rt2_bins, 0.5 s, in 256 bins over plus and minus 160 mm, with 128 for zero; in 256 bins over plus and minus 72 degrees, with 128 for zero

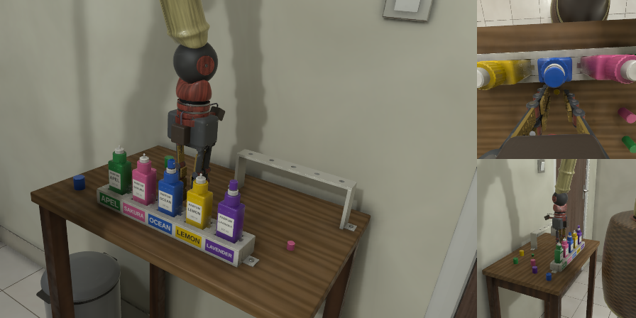R 551 -89 47, 0 0 -100, -27 96 0, 28. Base. Camera 110 -671 433, 65 66 -38, 73 -68 9

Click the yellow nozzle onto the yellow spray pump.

0 129 129 112 128 128 128 201 128 128 128
